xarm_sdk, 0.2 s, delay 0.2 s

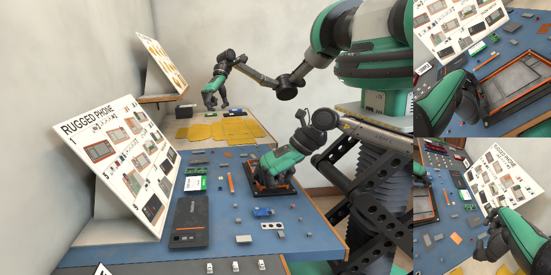R 467 -203 168, -11 11 -99, 74 67 -1, 22, tips 16 21 106, 17 73 107, 6 44 75, -10 40 66, -21 39 59. L 348 103 17, -1 -15 -99, -100 5 0, 6, tips 18 -31 107, 18 -60 108, 7 -44 67, -10 -41 60, -22 -41 54. Base. Camera 500 627 349, 2 -95 -32, -100 0 -8
right.set_servo_cartesian([467.4, -202.6, 168.3, -179.7, -8.8, 132.2])
right.set_gripper_position(193)
right.move_thumb(16.4, 21.3, 106.3)
right.move_index(16.6, 72.6, 107.3)
right.move_middle(6.1, 43.7, 74.7)
right.move_ring(-9.8, 40.1, 66.3)
right.move_little(-20.7, 39.1, 59.4)
left.set_servo_cartesian([348.2, 102.8, 17.0, -180.0, -8.4, -92.9])
left.set_gripper_position(53)
left.move_thumb(17.5, -31.0, 106.7)
left.move_index(18.1, -60.4, 108.2)
left.move_middle(6.5, -43.6, 66.8)
left.move_ring(-9.8, -41.4, 59.8)
left.move_little(-21.7, -40.7, 54.3)
base.move(0.0, 0.0, 0.0)

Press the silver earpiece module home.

right.set_servo_cartesian([467.2, -202.5, 168.4, -179.7, -8.8, 132.2])
right.set_gripper_position(195)
right.move_thumb(16.5, 20.7, 105.8)
right.move_index(16.1, 72.7, 107.3)
right.move_ring(-9.2, 40.2, 66.0)
right.move_little(-21.2, 39.3, 58.7)
left.set_servo_cartesian([347.3, 102.7, 20.7, -180.0, -8.5, -92.9])
left.set_gripper_position(54)
left.move_thumb(17.5, -31.6, 106.3)
left.move_index(17.4, -62.2, 108.1)
left.move_middle(6.6, -43.4, 72.9)
left.move_ring(-9.8, -41.3, 62.9)
left.move_little(-21.8, -40.7, 57.3)
base.move(0.1, -0.2, 0.0)
